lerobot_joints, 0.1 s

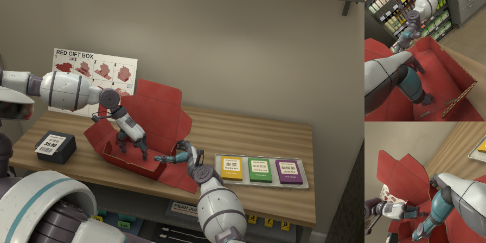R joints 63 52 -53 101 117 -23 39, 733 -91 80, -9 99 -10, 96 6 -28, 119, tips 21 -25 145, 30 149 138, 6 146 143. L joints 112 40 -103 94 114 -46 -49, 715 52 22, 0 -1 -100, -3 100 -1, 52, tips 21 -8 153, 21 -108 155, 9 -54 93. Torso joints 444. Base. Camera -255 -677 1057, 72 38 -59, 48 -88 2
{"right_j1.pos": 63.2, "right_j2.pos": 52.0, "right_j3.pos": -52.7, "right_j4.pos": 100.6, "right_j5.pos": 116.9, "right_j6.pos": -22.7, "right_j7.pos": 39.1, "right_grip.pos": 100, "right_thumb_x.pos": 21.5, "right_thumb_y.pos": -25.0, "right_thumb_z.pos": 144.7, "right_index_x.pos": 29.8, "right_index_y.pos": 148.8, "right_index_z.pos": 137.8, "right_middle_x.pos": 5.8, "right_middle_y.pos": 146.0, "right_middle_z.pos": 143.0, "left_j1.pos": 112.4, "left_j2.pos": 40.2, "left_j3.pos": -102.6, "left_j4.pos": 93.5, "left_j5.pos": 113.7, "left_j6.pos": -46.2, "left_j7.pos": -48.6, "left_grip.pos": 44, "left_thumb_x.pos": 21.2, "left_thumb_y.pos": -8.0, "left_thumb_z.pos": 153.0, "left_index_x.pos": 21.2, "left_index_y.pos": -107.9, "left_index_z.pos": 154.9, "left_middle_x.pos": 8.7, "left_middle_y.pos": -53.9, "left_middle_z.pos": 92.5, "t1.pos": 444.2, "forward.pos": 0.0, "left.pos": 0.0, "turn_left.pos": 0.0}

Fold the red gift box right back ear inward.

{"right_j1.pos": 61.5, "right_j2.pos": 51.2, "right_j3.pos": -51.1, "right_j4.pos": 100.3, "right_j5.pos": 117.2, "right_j6.pos": -21.8, "right_j7.pos": 36.4, "right_grip.pos": 100, "right_thumb_x.pos": 21.5, "right_thumb_y.pos": -21.2, "right_thumb_z.pos": 145.8, "right_index_x.pos": 29.8, "right_index_y.pos": 146.5, "right_index_z.pos": 139.7, "right_middle_x.pos": 5.8, "right_middle_y.pos": 142.3, "right_middle_z.pos": 144.4, "left_j1.pos": 111.5, "left_j2.pos": 39.5, "left_j3.pos": -103.5, "left_j4.pos": 92.6, "left_j5.pos": 113.0, "left_j6.pos": -45.9, "left_j7.pos": -48.5, "left_grip.pos": 49, "left_thumb_x.pos": 24.4, "left_thumb_y.pos": -6.3, "left_thumb_z.pos": 153.2, "left_index_x.pos": 22.0, "left_index_y.pos": -114.4, "left_index_z.pos": 154.5, "left_middle_x.pos": 8.7, "left_middle_y.pos": -54.0, "left_middle_z.pos": 92.6, "t1.pos": 443.1, "forward.pos": 0.0, "left.pos": 0.1, "turn_left.pos": 0.0}
